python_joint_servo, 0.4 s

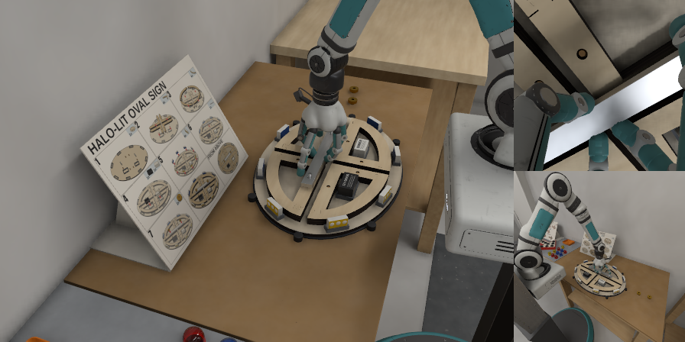R joints 30 32 124 -1 26 156, 423 -208 47, -2 0 -100, -100 7 2, 24, tips 0 -21 146, 89 -29 145, 11 16 145, -12 16 145, -89 -29 145. Torso joints 763. Base. Camera 292 849 786, 22 -77 -60, -96 -27 -1
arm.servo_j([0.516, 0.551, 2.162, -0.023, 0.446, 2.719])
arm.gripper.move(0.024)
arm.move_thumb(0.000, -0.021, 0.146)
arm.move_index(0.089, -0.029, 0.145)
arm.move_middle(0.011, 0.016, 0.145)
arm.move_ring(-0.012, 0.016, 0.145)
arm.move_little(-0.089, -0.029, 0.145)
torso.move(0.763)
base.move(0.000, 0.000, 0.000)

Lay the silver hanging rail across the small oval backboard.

arm.servo_j([0.516, 0.562, 2.160, -0.024, 0.436, 2.719])
arm.gripper.move(0.009)
arm.move_thumb(0.000, -0.005, 0.137)
arm.move_middle(0.009, 0.003, 0.139)
arm.move_ring(-0.009, 0.005, 0.140)
arm.move_little(-0.090, -0.029, 0.144)
